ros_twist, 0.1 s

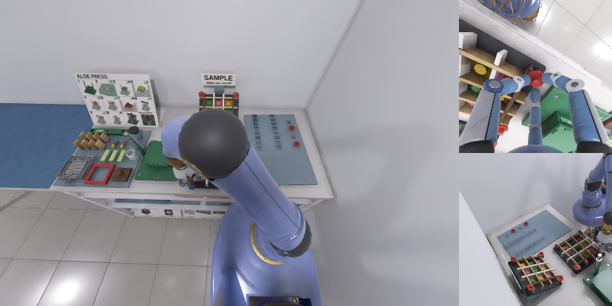R 291 343 72, 1 0 -100, 1 100 0, 22, tips 0 -18 145, 19 10 147, -15 8 145. Base. Head 1 57. Camera 10 153 734, 54 1 -84, 2 -100 0

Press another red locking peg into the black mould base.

twist: {linear: {x: 0.051, y: -0.126, z: 0.090}, angular: {x: 0.00, y: 0.00, z: 0.00}}
gripper: {position: 0.024}
thumb: {thumb_x: 0.000, thumb_y: -0.013, thumb_z: 0.000}
index: {index_x: -0.011, index_y: 0.000, index_z: 0.000}
middle: {middle_x: -0.012, middle_y: 0.010, middle_z: 0.000}
cmd_vel: {linear: {x: 0.000, y: 0.000}, angular: {z: 0.00}}
head: {pan: 0.00, tilt: 0.00}
